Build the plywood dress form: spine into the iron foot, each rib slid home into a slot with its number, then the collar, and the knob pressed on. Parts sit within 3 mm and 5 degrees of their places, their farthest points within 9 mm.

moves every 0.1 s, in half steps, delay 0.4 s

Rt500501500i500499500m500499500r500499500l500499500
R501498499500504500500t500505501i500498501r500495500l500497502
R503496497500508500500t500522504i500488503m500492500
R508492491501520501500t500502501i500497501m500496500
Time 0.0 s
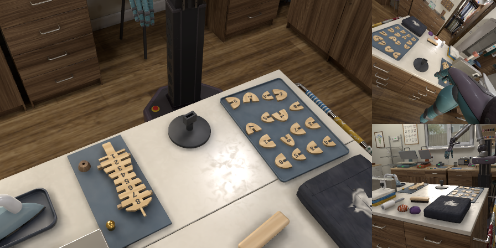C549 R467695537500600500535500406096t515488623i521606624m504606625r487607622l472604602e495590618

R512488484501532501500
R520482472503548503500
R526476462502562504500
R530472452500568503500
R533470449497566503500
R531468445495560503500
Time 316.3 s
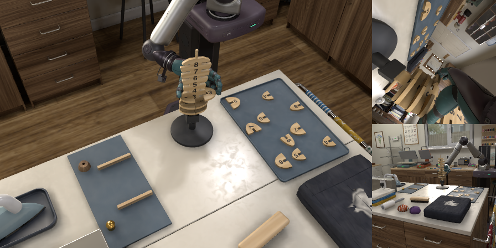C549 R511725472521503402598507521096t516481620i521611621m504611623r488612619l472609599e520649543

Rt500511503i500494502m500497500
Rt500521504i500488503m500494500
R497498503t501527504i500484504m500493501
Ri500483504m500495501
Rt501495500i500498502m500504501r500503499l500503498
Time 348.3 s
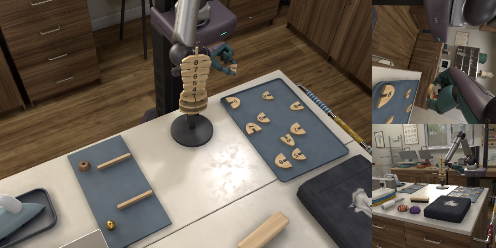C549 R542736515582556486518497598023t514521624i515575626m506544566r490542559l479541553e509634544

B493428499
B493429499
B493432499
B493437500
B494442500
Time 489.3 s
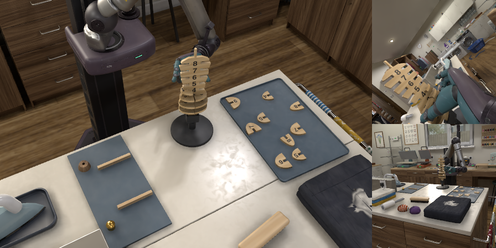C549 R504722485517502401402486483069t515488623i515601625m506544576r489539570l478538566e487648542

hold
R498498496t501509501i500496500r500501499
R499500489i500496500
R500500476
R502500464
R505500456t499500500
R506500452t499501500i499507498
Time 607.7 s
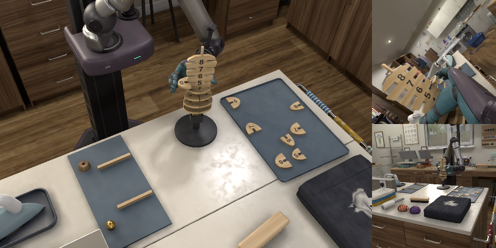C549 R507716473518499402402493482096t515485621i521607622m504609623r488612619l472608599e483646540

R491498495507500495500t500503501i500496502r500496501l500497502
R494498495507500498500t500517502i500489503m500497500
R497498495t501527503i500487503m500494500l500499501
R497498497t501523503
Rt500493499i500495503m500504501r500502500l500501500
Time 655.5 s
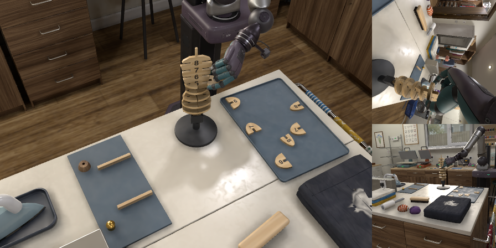C549 R519712473418556494507499400030t515517624i516579626m507545563r490543556l478541551e550626574

Rl500500503
R500498503t500494500i500506500m500500503r500500502l500500502
R507498504t500483500i500517500r500500502
R522496506t500479499i500518499r500500502
R544494508i501513497r500500502l501500501
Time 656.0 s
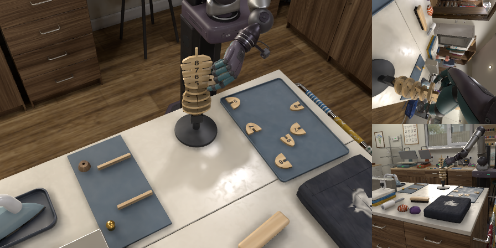C549 R519712473418556494507499400039t515510624i515584626m506544572r490540563l478540557e550626574

R563492511499498501500
R566492511495492506500
R556494510489486512500i500501500l500499501
R536496511483472519500
R521500513477460525500
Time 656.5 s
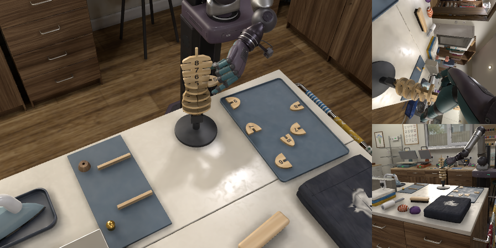C549 R523712474418556494507499400070t515489623i515604624m506544574r490540566l479540559e550626574

R508502518476446530500
R500504524478438531500
R493506532479430532500
R488506535482426532500
R484508539485426529500
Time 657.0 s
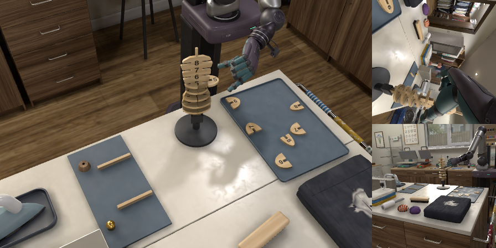C549 R531710475415548480519492402072t515488623i515606624m506544574r490540566l478539560e552626576

R481508539486426528500
R478508539487426526500
R472508540489426525500
R464508537490426523500
R454508536490424523500
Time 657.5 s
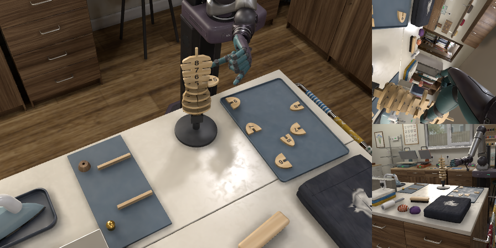C549 R530710479427523436564489424072t515488623i515606624m506544574r490540566l478539560e548624581

R442508531488422522500
R431510526490420520500
R423510517491424516500
R421508504494434513500
R432506492496448507500
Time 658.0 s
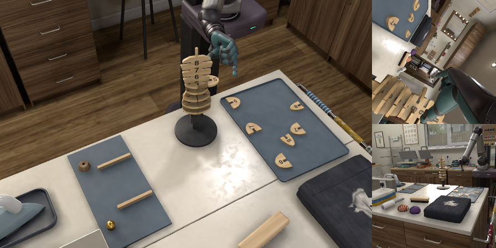C549 R525710484463506407593497463072t515488623i515606624m506544574r490540566l478539560e541625576

R451504483499464504500
R471502485499478501500
R487500488
hold
hold
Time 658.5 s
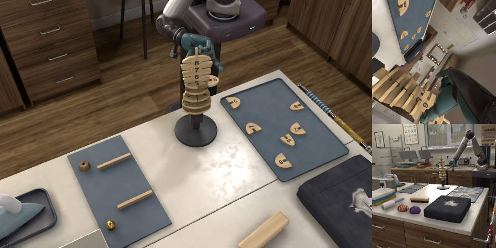C549 R514711486503500400600505503072t515488623i515606624m506544574r490540566l478539560e529634558

hold
hold
hold
hold
R502498504
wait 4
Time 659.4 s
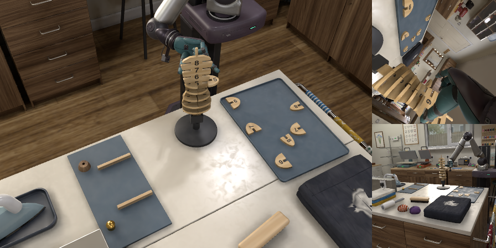C549 R511712483513500401599505513072t515488623i515606624m506544574r490540566l478539560e525637553

Rt500499500i500502499m500500502
Rt500493497i502509496m499503510r500501505l501500501
Rt499485492i504517491m498528535r498512532l501500516
Rt500481487i505519487m498559538r496548548l496524541
Rt503484487m499572521r496580533l491566536
R501500501t502490491i502509492m500559498r498575504l490583503
Rt499496496r502542489l492558482
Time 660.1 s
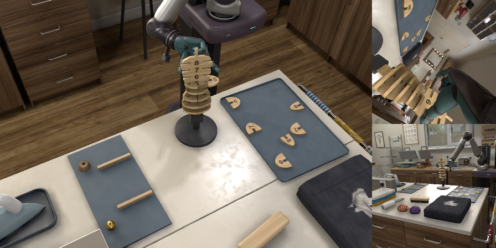C549 R511711484513500401599505513076t515485622i516608622m506544578r490540567l479539560e526637553

Rt498499498m500512495r502516491l499524482
Rt499501500i500498501m500501500r501503499l502504496
R500498497t500508508i500486511m500489510r500490509l504492508
R501498490t500512510m500488510
R502498480i500487509m500487509r500488509l501491508
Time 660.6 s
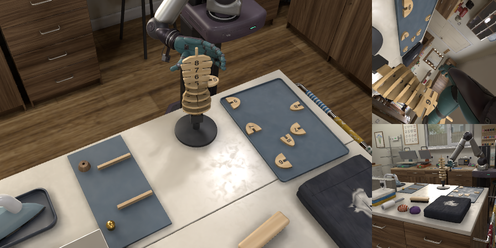C549 R511711484513500401599505513096t516464607i521629608m504627610r486625608l468618591e526637553

R504498469t500508505m500494504r500494504l501497503
R504498460499500499500t500505503m500496503r500496503l500497503
R505498456500498497500t500504502r500498501
R502498459t500501501i500496502m500497501
R502498464t500494497i500499501m500498501r500498501l500498501
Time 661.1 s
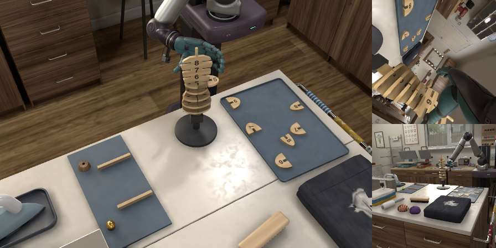C549 R511711482513499401599505512096t515474615i521616618m504618619r487618615l471614594e526637552

R504498477499500501500t500502501i500499501m500498501r500498501l500498502
R509500490497500506500t500503500i500499500m500499500r500496502l500497502
R511500497499500507500t500512504i500494502m500497500
R510498498503500505500t500504502i500498501m500498501
R505498497t500508503i500497502m500498501
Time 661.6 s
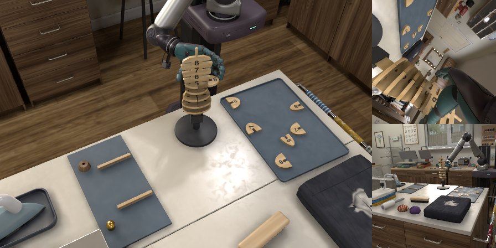C549 R512711474513499401599504513096t515478618i521611621m504612622r487614618l472611598e526639549

Rt500520504i500490503m500495501r500497502l500496503
Rt501530504i500484504m500493501
Rt500521503i500486503m500496500
Rt500492498i500501499m500504500r500502499l500502498
Rt500487497i500503499
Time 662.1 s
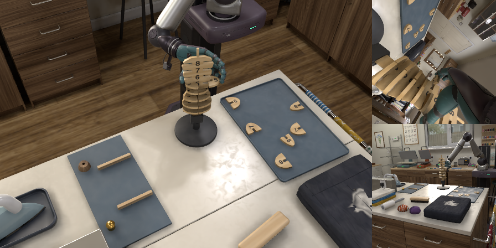C549 R513711472513500401599507513096t515485621i521609622m504609623r488610620l472608600e527639550

Rt500486496i500504499
Rt500496499i500502500l500502499
R500498503501498501500t500501500
Rt500503501i500499500
R500496503502498504500i500498501r500499501
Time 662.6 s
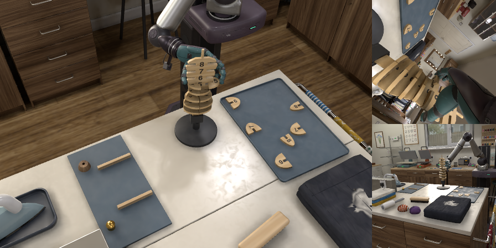C549 R513711472513501401599507513096t515487622i521608622m504608624r488609621l472604602e527639550

R499498501501498501500t500504502i500495502m500496501r500496501l500497502
R493498502501498499500t500504502m500496502r500496501l500497502
R490498502501500496500t500504502l500498501
R490496502501500493500t500503500i500499500m500502499r500497500l500498501
Rt500513502i499493502m500499499
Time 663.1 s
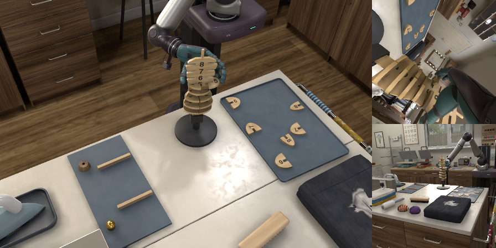C549 R514711472514502401599508514096t515484621i521609622m504609624r488609620l472606601e527639550

Rt500524503i499487503m500495500
Rt500529502i499483504m500493501
Rt500528502i499482504
Rt500494500i500496502m500501501r500499500
Rt500492499i500495502m500502500
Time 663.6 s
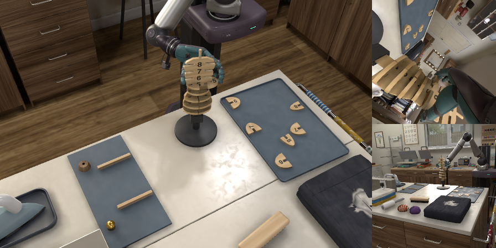C549 R512711472515502401599506515096t515490623i521606624m504606625r488604621l472600604e527639549

R499500501500500503500t500491498i500494502
R495500503500500506500i500499501r500498500l499500500
R493502502499500507500t500505501m500499500r500497500l500499500
Rt500518504i500494502m500496501
Rt500522503i500492502m500495500
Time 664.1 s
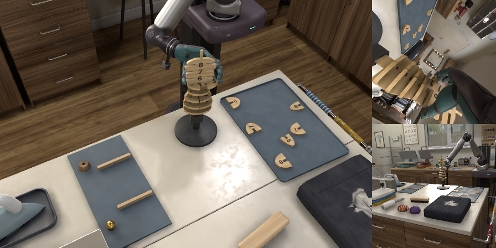C549 R512711472515502401599505515094t515494625i521606624m504601626r488603621l472600605e526639549

Rt500519503i500490503m500496500
Rt500518502i500487504m500497500r500498500l499503499
R501498501t500516501i499483504m500497500
Rt500517501i499482505m500497500l499502499
Rt500519501i499481505m500497500r500499500
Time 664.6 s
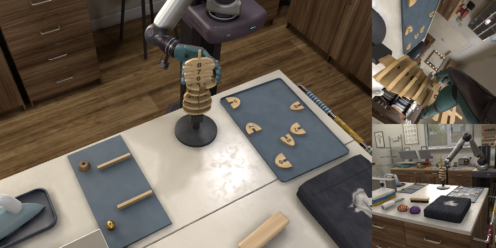C549 R511711472515502401599508515091t515496625i521606624m504598626r488600621l473596607e526639549

R499498501t500521500r500498500l500499500
R496498502t499495499i500496501m500506500r500502500l500502499
Rt499497500i500499501m499500500r500496500l500503499
Rt499506501i500498501m500496500l500497502
Rt500521501i500491502m500491499
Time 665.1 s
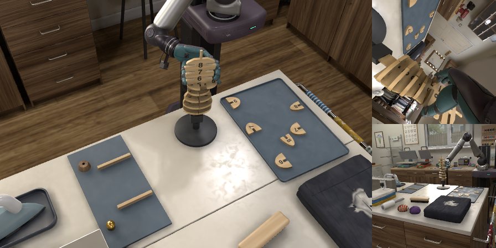C549 R511711472515503401599508515086t516499626i521605624m504593626r488598621l472598606e526639549

Rt501533500i500483503m500490499
Rt501527500i500482504
Rt500521500i500485503r500498500l500498501
Rt500517500i500488503m500493500
Rt499516500m500494500
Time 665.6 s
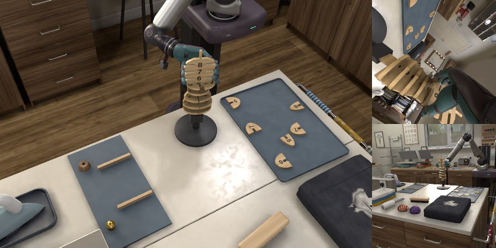C549 R511711472515502401599508515082t515500626i521603625m504591625r488593621l472596607e526639549

Ri501490502m500496499
Rt499515501i501493502m500497500
Rt499513501i501494502
Rt498510501i501495501m500498500
Rt498509501
